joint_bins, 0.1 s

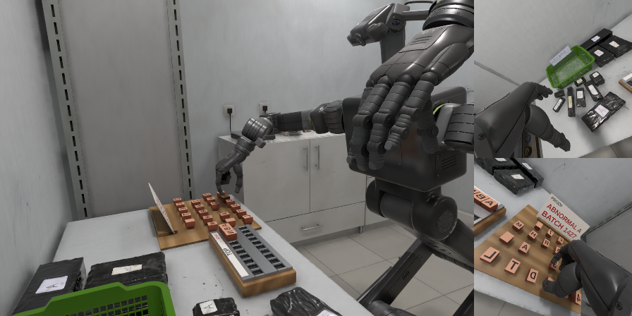R joints 75 73 -69 129 50 -75 64, 461 -291 82, 1 0 -100, 100 -9 1, 24, tips 15 20 125, 15 74 126, 6 44 74, -10 40 66, -22 39 59. L joints 120 71 -73 97 85 -92 26, 497 397 336, 0 0 -100, -100 0 0, 96, tips 15 12 123, 21 -106 124, 4 -106 125, -13 -107 122, -28 -104 102. Torso joints 183. Base. Camera 808 664 415, -36 -91 -21, -92 38 -5

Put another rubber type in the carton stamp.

123 134 126 128 125 136 127 62 128 128 128 128 128 128 128 128 128 128 128 128 128 128 128 128 128 128 128 128 128 128 255 128 128 128 128 128 128 128 128 128 128 128 128 128 128 128 128 128 128 128
